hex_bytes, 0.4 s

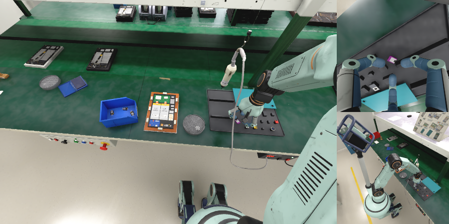R 355 598 336, 0 100 0, -42 0 91, 38, tips 0 -27 132, 23 14 132, -23 13 132. Base. Head 5 58. Camera 636, 0 85 53, 100 0 0

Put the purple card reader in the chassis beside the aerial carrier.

80B80588A8007FD929C438008138007F77FB80E8137F2801800800800800800
